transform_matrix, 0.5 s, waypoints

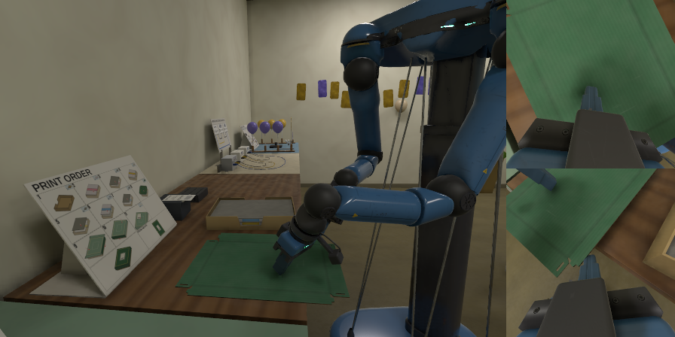R 357 -147 7, 70 8 -71, 11 -99 0, 0. L 565 -51 19, 14 -49 -86, -97 -26 -1, 0. Base. Camera 941 464 395, -51 -84 -19, -85 52 -4
right matrix: 0.706 0.109 0.700 0.357 0.080 -0.994 0.075 -0.147 0.704 0.003 -0.710 0.007; gripper: 0.000
left matrix: 0.218 -0.966 0.140 0.565 -0.834 -0.259 -0.487 -0.051 0.507 -0.011 -0.862 0.019; gripper: 0.000
base: 0.000 0.000 0.000

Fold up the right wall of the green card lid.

right matrix: 0.703 0.110 0.702 0.391 0.078 -0.994 0.078 -0.118 0.707 0.000 -0.708 0.030
left matrix: 0.223 -0.966 0.132 0.564 -0.837 -0.259 -0.482 -0.051 0.500 -0.003 -0.866 0.011
